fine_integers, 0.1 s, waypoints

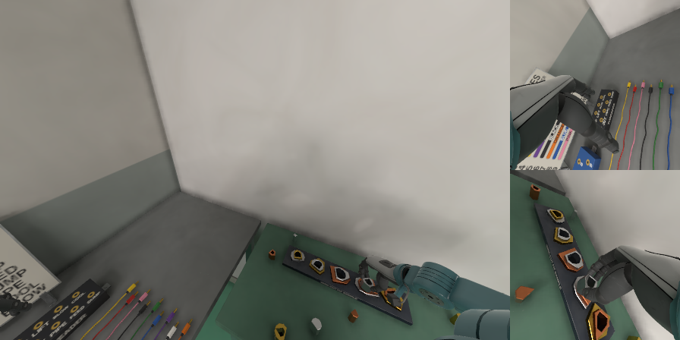R 225 -514 84, 1 0 -100, 95 -32 1, 24, tips 16 26 124, 25 66 126, 7 66 125. L 409 341 257, 0 0 -100, -100 0 0, 96, tips 15 12 123, 21 -106 124, 4 -106 125. Base. Head -25 30. Camera 108 -38 690, 79 -36 -50, -42 -91 0
22469,-51389,8351,25453,18286,39,2443,1560,2641,12435,2474,6561,12574,687,6607,12544,40850,34110,25707,22208,-22218,16,9600,1521,1200,12309,2116,-10567,12423,410,-10621,12529,0,0,0,-4349,5227

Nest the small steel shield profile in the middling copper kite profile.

19194,-55592,8356,25157,18659,-45,960,1813,4751,11830,2281,5402,12250,636,5628,12214,40877,34074,25736,22207,-22221,-1,9600,1521,1200,12309,2116,-10567,12423,410,-10621,12529,-7,6,-2,-4327,5246
